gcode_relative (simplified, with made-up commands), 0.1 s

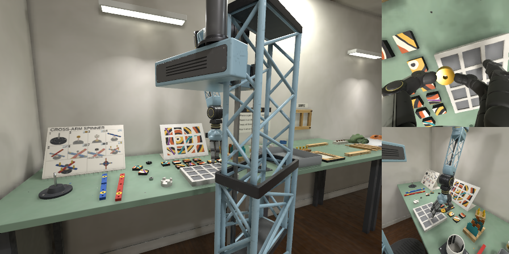R 325 -294 74, -2 1 -100, -75 67 2, 35, tips 0 -30 157, 30 95 176, 0 28 160, -30 95 176. Base. Camera -340 553 392, 72 -68 -12, -69 -73 0

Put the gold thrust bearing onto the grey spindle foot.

G91 G1 X10.2 Y27.1 Z0.9 A0.0 B-0.1 C-0.4 S19.8
